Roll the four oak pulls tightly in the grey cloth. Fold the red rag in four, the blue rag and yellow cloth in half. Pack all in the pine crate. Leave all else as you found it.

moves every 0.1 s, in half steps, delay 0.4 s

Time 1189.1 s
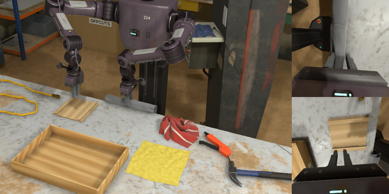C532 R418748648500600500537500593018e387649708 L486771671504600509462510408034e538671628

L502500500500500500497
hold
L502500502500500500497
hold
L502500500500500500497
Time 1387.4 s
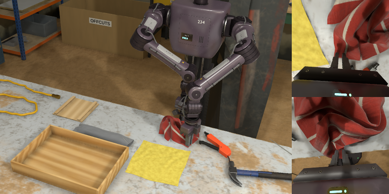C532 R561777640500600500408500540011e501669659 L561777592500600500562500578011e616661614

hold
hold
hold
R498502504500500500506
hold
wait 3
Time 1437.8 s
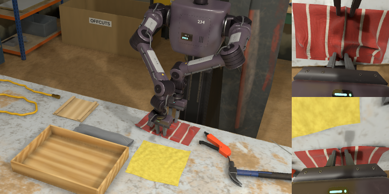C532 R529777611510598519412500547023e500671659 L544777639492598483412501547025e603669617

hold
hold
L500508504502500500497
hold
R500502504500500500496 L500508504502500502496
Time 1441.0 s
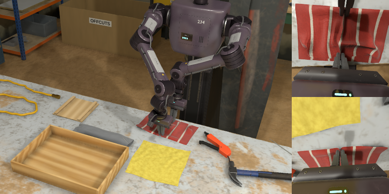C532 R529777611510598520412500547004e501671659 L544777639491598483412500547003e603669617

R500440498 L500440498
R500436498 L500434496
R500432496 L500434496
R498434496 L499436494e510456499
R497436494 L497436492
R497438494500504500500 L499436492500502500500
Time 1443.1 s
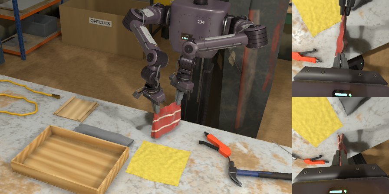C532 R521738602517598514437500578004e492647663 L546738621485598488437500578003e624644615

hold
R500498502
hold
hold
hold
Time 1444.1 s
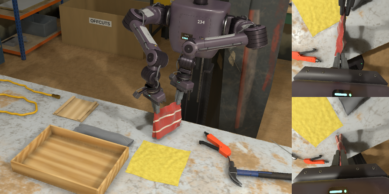C532 R521738602517598514437500578004e492648663 L546738622485598488437500578003e624644615

hold
R496500500500516500500 L502498482500516500500
R490500497500532500500 L502500464500532500500
R487502495500536500500 L501502456500536500500
R489502495500536500500 L499500456500536500500
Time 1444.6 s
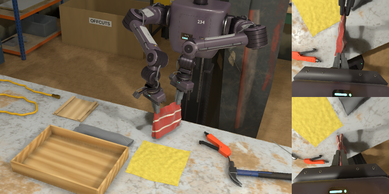C532 R521738602517598514437500578004e492648663 L546738622485598488437500578003e624644615

R489500495500536500500 L501500456500536500500
R489500495500536500500 L501500456500536502500
R487500495500536500500 L501500458498536502500
R489500495498536500500 L501500458498538500500
R489502495498536500500 L501500458500538500500
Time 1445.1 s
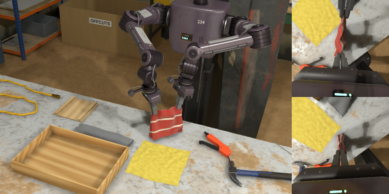C532 R518739600521598508466500594004e486651665 L546739610482598493466500594003e628644615

R488502497500536500500 L501502460500536500500
R494502505500534498500 L500504468500534500500
R502504514500532500500 L499504478500532500500
R504504518500530500500 L498504484498530500500
R506504517500530500500 L498504484498530500500
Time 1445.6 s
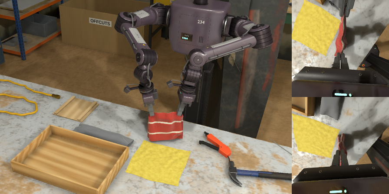C532 R515739598522598500496500600004e481653668 L547739599480598499496500600003e629644616

R504506518500530500500 L498504484500530500500
R504508520500528500500 L501508488500528500500
R507516523496518502500 L504516504494516501500
R511524529493506505500e478510517 L511524523490506503500
R512526531488500503500e480510520 L514528533490500503500e518506498
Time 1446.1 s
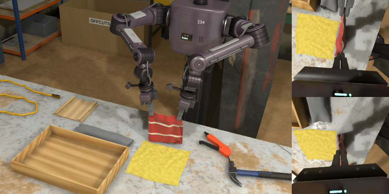C532 R516741601521598494526500597004e474657672 L546741592481598505526500596003e625643616

R514526533488500503500 L516528532488498503500
R517532544485500506500 L519530542485500506500
R520536554481500508500 L522536554481500508500
R523534560479500508500 L525536560479500508500
R523536562479500508500 L525534560479500508500e526530497
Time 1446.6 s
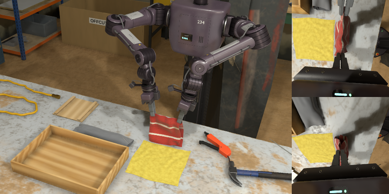C532 R518746607518597485536507593004e468660678 L548747596479598501536507593003e626644615

R523540558479500508500 L523538558479500508500e524544495
R520544554479500508500 L522544554479500508500e511546495
R520544552479500508500 L520544552479500508500e506546495
R520540550481500508500 L520540550479500506500e510558501
R512522533487500506500 L514524531486500504500e510544499
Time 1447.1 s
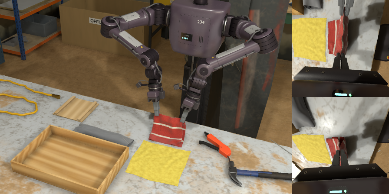C532 R524757622511594468535527590004e461666687 L554756610472594483535527590003e635649615

Le506518499
L500498500
L500500502500500500500
hold
L502498502
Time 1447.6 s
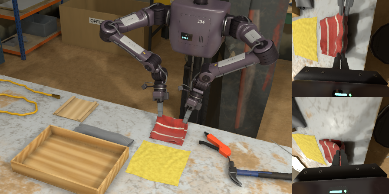C532 R528766633505588453533543584004e458674692 L558766621467589468533543584002e638662614

hold
hold
hold
hold
hold
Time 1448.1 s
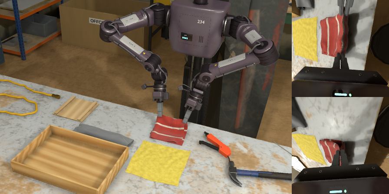C532 R528766633506588453533543584004e458674692 L558766621467589468533542584002e639662614

R506506513494500503500 L506506515492500503500
R511512525487500506500 L511512527487500506500e506528501
R514514533485500506500 L514514533485500506500e515542504
R514514533485500506500 L514514533485500506500e511538505
R511516527487500506500 L511518527487500506500
R509520523490500503500 L508520521491500505500e496520502
R506520519492500503500 L506520519492500503500e498522500
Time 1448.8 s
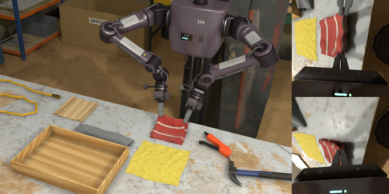C532 R530768637503585447531549581004e458676693 L559768626464585462532550581002e640667615

R506518519492500503500e510502485 L508518519492500503500e486514500
R506510513e509504491 L505510511
R503502506498500500500e502502498
Re498502502
hold
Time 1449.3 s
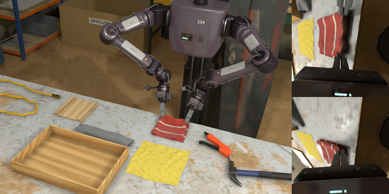C532 R532773642500580440530557576004e459678692 L562773631462580454530557576002e640673615

hold
hold
R500500502500500500518 L502498502500500500519
hold
hold
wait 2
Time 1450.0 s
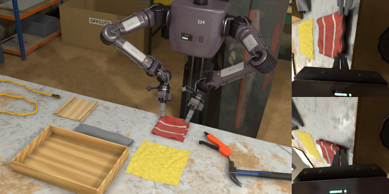C532 R532774643500579439529559575004e460678691 L562774632461579453529559575002e638673615

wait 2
L500500502
R501494506 L503494506
R501482512502500500500 L507482511502500500500
R502474518504500500500 L512472513504500498500
R503472522506500497500 L512472517506500497500
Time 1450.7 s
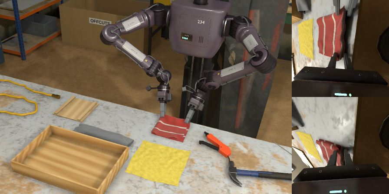C532 R532774643500579439529559576022e460678691 L562774632461579453529559575021e638673615

R502472520506500497500 L512474517506500497500
R502472518506500497500 L510472515506500497500
R498472504510494499518 L508472513510494499518
R492472483514486502500 L505472507516484498500
R486472469519480504500 L504472500520478496500
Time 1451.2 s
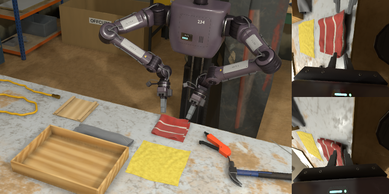C532 R533767648501581442530555578022e456679698 L564768635462582457531555578021e646674617

R484470464521476506500 L506470495519474494500
R482470462523476505500 L506468497519472494500
R484468464523476505500e510458469 L504468500520472496500e468474484
R484466466521476504500e512458468 L504468502522472495500e472454485
R486466465521476504500 L504466502522474495500e479448488
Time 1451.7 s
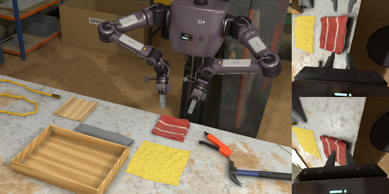C532 R530760643507589454517544588040e456676698 L566760637470589464519542589039e646680618

R484468466523476505500 L504466502520474496500e485450492
R484468464523476505500 L502468502520474496500e489450493
R486466463521476504500 L502468502522474495500e495446494
R484466466521476504500e533462458 L502466502522474495500e500452498
R484466466521476504500e541442453 L502466502522474495500e504458504
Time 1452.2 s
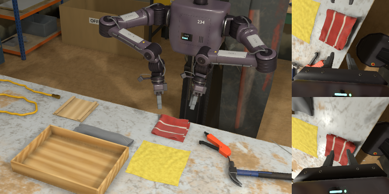C532 R525751632511597476495524597040e459665689 L567751636481595477496523597039e640669615

R484466466521476504500e551434452 L502468502522474497500e507456505
R487472473517482504500e548448460 L502472504518478498500e507464505
R492484487508492503500e528474479
hold
hold
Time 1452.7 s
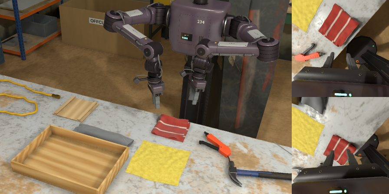C532 R521742622511599499472504596040e469653678 L567742636489599493472504596039e640656615

L498498502
hold
hold
L500500500
hold
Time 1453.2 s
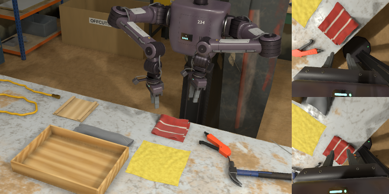C532 R519740620509600503468500595040e472649676 L567740636490599496468500595039e641654615

hold
R499500508500514502500 L494502483500516498500e494482501
R495502513500530504500e496496504 L489504461499530494500e488466499
R494504515498536504500e498488504 L487502453499536494500e478458505
R492504515499536506500e498494504 L487502455499536494500e478468503
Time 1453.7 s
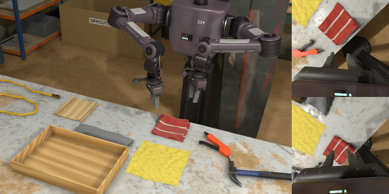C532 R520740620509600503468500595040e472649676 L567741636490599496468500595039e641654615

R494502517501536506500e496504502 L489502455499536494500e478484501
R494502515501536506500e498504500 L489504455499536494500
R494504515501536506500e502492500 L489504455500536496500
R494504515501536506500e504488500 L489502455500536496500
R494502515501536506500e500498500 L489502453499536494500
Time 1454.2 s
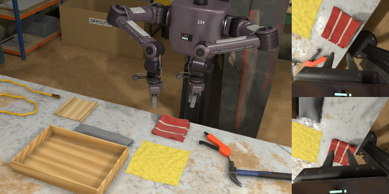C532 R518741623506600501496500600040e471648677 L564742625494600498496501600039e637646616

R494502515500534504500e498504500 L489502457499534494500
R495502511500522502500 L493502475500522498500
hold
hold
hold
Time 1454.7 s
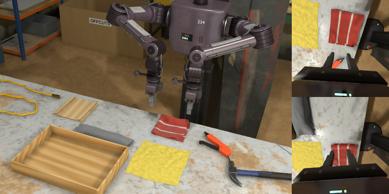C532 R516743626500600500530500595040e470647678 L561743612499600500530501595039e630644615

hold
hold
R500496502 L500496502
R502488502e504492498 L500488502e494490501
R502476502e504478498 L502474502e494478499
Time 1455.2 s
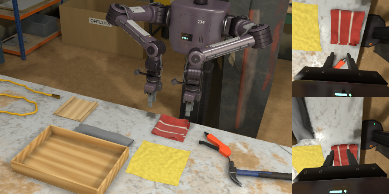C532 R516743627500600500536500593040e470647678 L560743610499600500537500593039e628644615

R500464504e502466496 L502462504e494466499
R500454504e502458498 L500454504e494460499
R500446502e502454498 L500448502e496456500
R500446502e502454498 L500446502e496454500
R502450502e502456498 L500448502e496454500
R502454502e504458496 L502454502e494458501
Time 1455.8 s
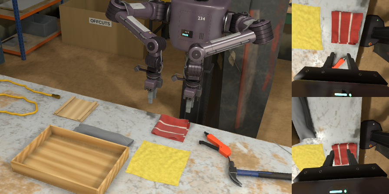C532 R516735627500600500536500593040e470639678 L560735610499600500536500593039e629636616

R500458502e504460496 L502458502e494460499
R500458502e504460496 L500458502e494462499
R500458502e504460496 L500458502e494462499
R502456502e504458498 L500456502e494460499
R502458504e504460498 L502458502e494460499
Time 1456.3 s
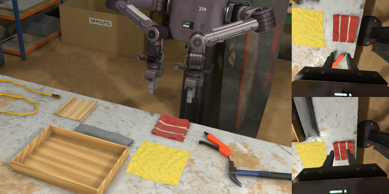C532 R516722627500600500536500593040e470627679 L560722610499600500536500593039e629623616

R500458504e502460498 L502458504e494460499
R500454502e502458498 L500454504e494458499
R500454502e504458496 L500454502e494458499
R502458502e504460496 L500458502e494460499
R502468502e503464494 L502468502e492466499
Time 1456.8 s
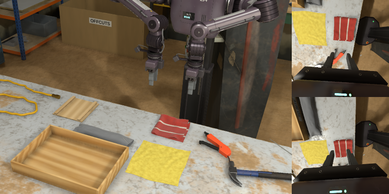C532 R516710627500600500536500593040e470615679 L560710610499600500536500593039e629612616

R500480502e504476496 L502480502e492478499
L502490502
R500496504
hold
hold
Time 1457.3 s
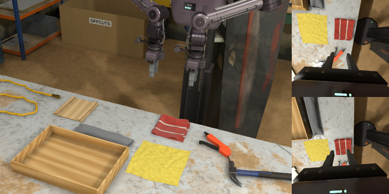C532 R516701627500600500536500593040e470604678 L560701610499600500536500593039e628601616

hold
B500498500
B500491500
B500482501
L494498505500500498500 B501472501
B501464501
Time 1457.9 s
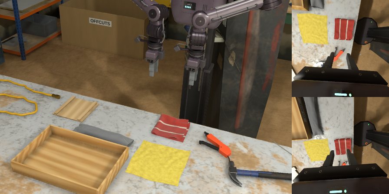C532 R516700627500600500536500593040e470604679 L560701610499600500536500593039e628601616

R491500505 B501456501
B500451501
B500446501
B501443502
B501441502
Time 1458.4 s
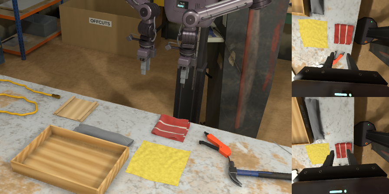C532 R501700632500600500536500593040e454604684 L545701615500600500536500593039e613601622

B501441502
B501442502
B501444502
B501448501
B501454501
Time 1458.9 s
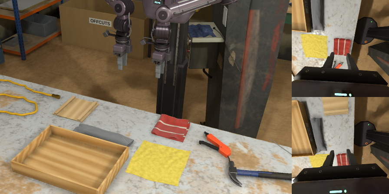C532 R472700643500600500535500594040e426604694 L517701626500600500535500594039e585601633

B500462501
B500470501
B500478501
B500487500
B500495501
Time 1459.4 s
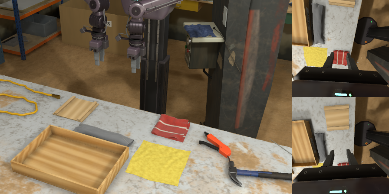C532 R448701652500600500535500594040e404604702 L492700635500600500535500594039e563601641

B499499505
B496500512
B493499519
B491497527
B489496534
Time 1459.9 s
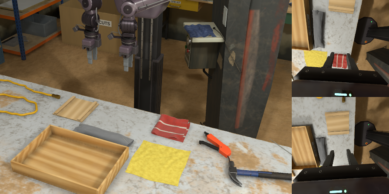C532 R441701654500600500534500594040e395604705 L486701638500600500534500594039e555601646

B486496541
B484496547
B482495553
B480495558
B479494564
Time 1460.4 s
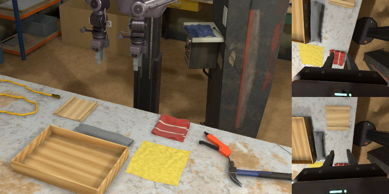C532 R453700654500600500524500597040e401604699 L500700642500600500524500597039e567601657

B477493568
B476493572
B475493575
B474492578
B473492581
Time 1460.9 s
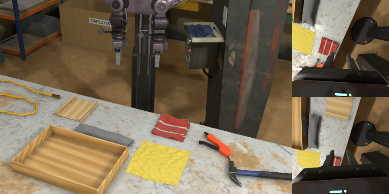C532 R479700656500600500501500600040e417604688 L526701656500600500501500600039e588601686

B473492582
B473492582
B472492582
B472492582
B473491581
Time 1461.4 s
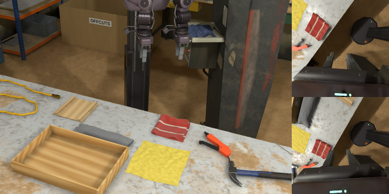C532 R509700668500600500471500596040e441604680 L555701682500600500471500596039e604601729

B474492579
B475493575
B476493572
B477493569
B479494565
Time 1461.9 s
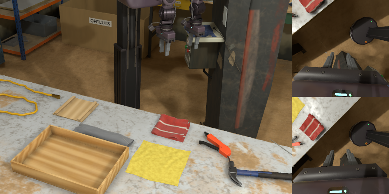C532 R535700689500600500443500582040e467604680 L574700717500600500443500582039e607601776

B480494559
B482495553
B484496548
B486496542
B488497535
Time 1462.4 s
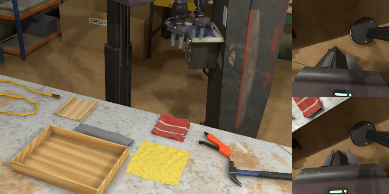C532 R551700712500600500424500565040e487604685 L582701748500600500424500565039e598601814

B491498528
B493498521
B495499513
B498500506
B500501506
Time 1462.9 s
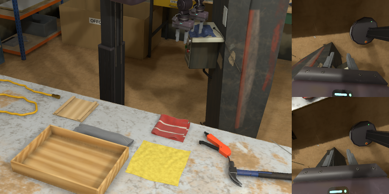C532 R557700727500600500415500552040e499604691 L582700768500600500415500553039e589601835

B501503515
B502506528
B503509541
B503512552
B503514561
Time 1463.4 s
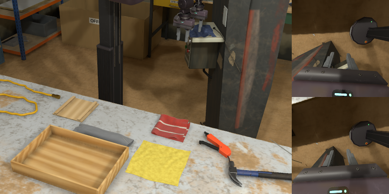C532 R559701730500600500413500549040e501604692 L583701772500600500413500550039e587601839

B503515567
B504516572
B504517574
B503517575
B503516573
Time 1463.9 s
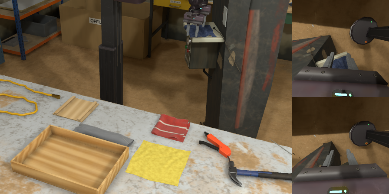C532 R577701753500600500405500532040e524604703 L592701798500600500405500532039e584601862

B504515569
B504514562
B503512553
B502510543
B501507532
